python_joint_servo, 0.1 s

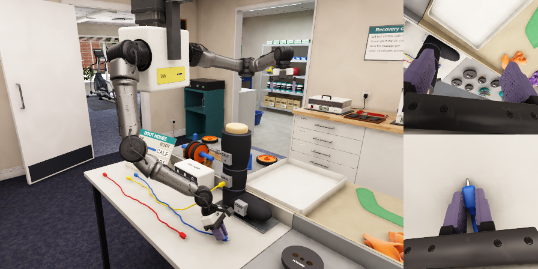R joints 14 17 -42 59 6 -36 36, 481 -205 820, 48 3 -87, 8 -100 1, 16. L joints 62 61 -52 105 80 -100 142, 509 371 1334, 8 -5 -100, 97 24 7, 94. Torso joints 723. Base. Camera 890 -985 1517, -52 80 -30, 84 54 0
right.servo_j([0.245, 0.297, -0.737, 1.035, 0.103, -0.623, 0.631])
right.gripper.move(0.016)
left.servo_j([1.085, 1.065, -0.910, 1.833, 1.391, -1.751, 2.478])
left.gripper.move(0.094)
torso.move(0.723)
base.move(0.000, 0.000, 0.000)

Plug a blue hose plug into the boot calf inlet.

right.servo_j([0.236, 0.342, -0.754, 1.134, 0.139, -0.676, 0.609])
right.gripper.move(0.000)
left.servo_j([1.085, 1.064, -0.910, 1.833, 1.391, -1.751, 2.479])
